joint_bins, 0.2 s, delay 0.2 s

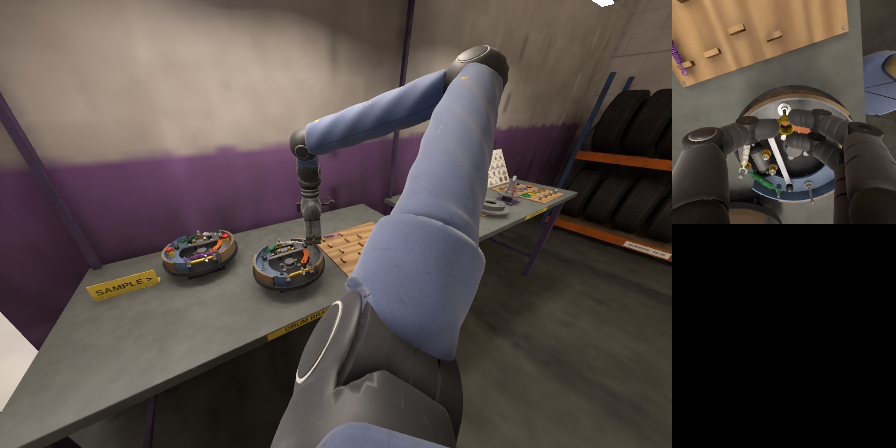R joints 30 128 -45 118 -66 24 -15, 337 -782 137, 0 0 -100, -41 91 0, 7, tips 0 -17 158, 15 13 160, -15 13 160. Torso joints 599. Base. Head -76 27. Camera 74 -98 577, 22 -86 -46, -97 -24 0

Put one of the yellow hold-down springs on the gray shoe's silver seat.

128 127 127 128 129 127 128 0 128 128 128 128 128 128 128 128 128 128 128 128 128 128 128
